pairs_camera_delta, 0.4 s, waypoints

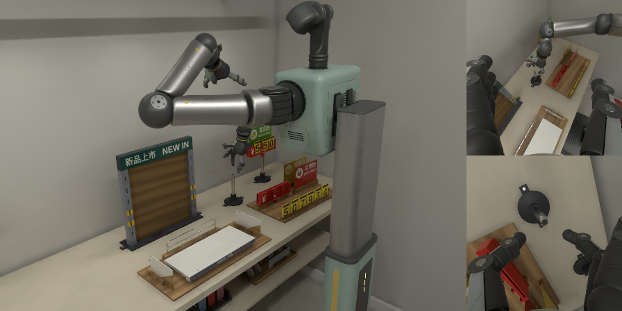R 14 55 1948, -19 88 44, -40 -48 78, 49, tips 0 -34 145, 23 97 134, 0 33 146, -23 101 131. L -33 -287 1476, 23 21 95, 96 13 -27, 126, tips 0 76 145, 23 -74 147, 0 -74 147, -23 -74 147. Base. Camera 898, -2 -94 -33

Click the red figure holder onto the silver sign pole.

R: position x=+156 y=+38 z=-7 rotation rx=-6.6 ry=-16.5 rz=+0.6 grip=+1 thumb thumb_x=+0 thumb_y=-1 thumb_z=+0 index index_x=+0 index_y=+6 index_z=-5 middle middle_x=+0 middle_y=+0 middle_z=+0 ring ring_x=+0 ring_y=+2 ring_z=-2 | L: position x=+1 y=-1 z=+1 rotation rx=+0.0 ry=-0.1 rz=+0.1 | base forward=+0 left=+0 turn_left=+0.0
